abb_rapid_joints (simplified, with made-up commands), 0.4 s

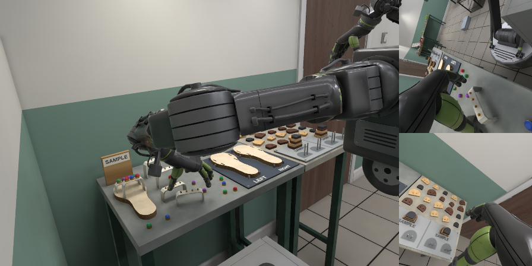R joints 122 68 -80 121 -89 96 -127, 394 -270 351, 0 0 -100, 100 0 0, 96, tips 15 -12 123, 21 106 124, 4 106 125, -13 107 122, -28 104 102. L joints 76 94 -93 92 134 -72 -129, 346 450 58, 35 -10 -93, 29 96 0, 96, tips 15 10 124, 24 -103 125, 6 -103 125, -10 -40 66, -21 -39 60. Torso joints 381. Camera -267 688 424, 86 -40 -30, -44 -90 -7
T_ROB_R: MoveAbsJ [121.6,68.4,-79.6,121.5,-88.9,95.5,-127.0], v10, fine, tool0;
T_ROB_R: g_MoveTo 96.0;
T_ROB_R: Set_thumb [14.9,-12.0,123.1];
T_ROB_R: Set_index [21.1,105.6,124.2];
T_ROB_R: Set_middle [3.9,106.3,125.3];
T_ROB_R: Set_ring [-12.5,106.7,121.6];
T_ROB_R: Set_little [-28.2,104.4,102.2];
T_ROB_L: MoveAbsJ [75.7,93.5,-92.8,92.0,134.2,-72.0,-129.4], v10, fine, tool0;
T_ROB_L: g_MoveTo 96.0;
T_ROB_L: Set_thumb [15.1,10.0,123.7];
T_ROB_L: Set_index [24.1,-102.7,124.7];
T_ROB_L: Set_middle [5.9,-102.9,125.3];
T_ROB_L: Set_ring [-9.8,-39.9,65.6];
T_ROB_L: Set_little [-21.5,-39.1,59.8];
Set_torso [381.3];

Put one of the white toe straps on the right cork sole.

T_ROB_L: MoveAbsJ [75.5,93.3,-93.0,91.9,134.2,-71.7,-129.5], v10, fine, tool0;
T_ROB_L: Set_thumb [15.2,10.0,123.9];
T_ROB_L: Set_index [24.1,-102.9,124.7];
T_ROB_L: Set_middle [5.8,-103.1,125.3];
T_ROB_L: Set_ring [-9.9,-39.9,65.8];
T_ROB_L: Set_little [-21.2,-39.1,59.9];
